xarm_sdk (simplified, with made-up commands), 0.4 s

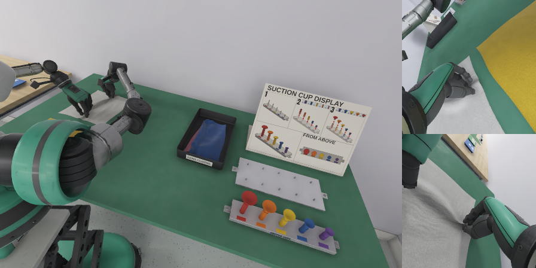R 710 -75 15, 15 -3 -99, 46 89 4, 0, tips 15 31 124, 20 45 124, 5 45 124, -13 47 121, -28 49 109. L 534 -5 16, 1 -1 -100, 33 94 0, 6, tips 14 -37 127, 21 -70 126, 4 -47 126, -12 -48 121, -28 -50 110. Base. Camera -231 -472 619, 74 -10 -67, -4 -99 11
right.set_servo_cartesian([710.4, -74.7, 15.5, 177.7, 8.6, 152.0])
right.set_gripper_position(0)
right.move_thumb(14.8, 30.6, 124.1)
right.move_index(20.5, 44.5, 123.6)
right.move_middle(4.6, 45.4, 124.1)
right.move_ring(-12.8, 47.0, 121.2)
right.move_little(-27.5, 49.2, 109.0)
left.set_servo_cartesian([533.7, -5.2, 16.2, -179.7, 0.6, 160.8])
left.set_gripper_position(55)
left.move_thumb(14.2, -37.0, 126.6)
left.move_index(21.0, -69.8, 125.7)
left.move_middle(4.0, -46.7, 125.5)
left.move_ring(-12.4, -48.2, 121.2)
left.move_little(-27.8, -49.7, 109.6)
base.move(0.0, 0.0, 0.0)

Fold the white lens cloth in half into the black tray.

right.set_servo_cartesian([712.3, -73.1, 9.0, 177.2, 8.5, 152.4])
right.move_thumb(16.8, 49.6, 119.1)
right.move_index(19.5, 37.5, 120.6)
right.move_middle(4.6, 41.4, 123.1)
right.move_ring(-12.8, 46.9, 121.1)
right.move_little(-27.4, 49.2, 109.0)
left.set_servo_cartesian([534.3, -6.0, 10.0, -179.2, 0.3, 160.7])
left.set_gripper_position(0)
left.move_thumb(17.3, -63.8, 117.1)
left.move_index(21.0, -57.3, 122.5)
left.move_middle(4.9, -41.6, 122.6)
left.move_ring(-12.4, -50.2, 121.2)
left.move_little(-27.8, -51.7, 109.6)
base.move(0.1, 0.1, 0.0)
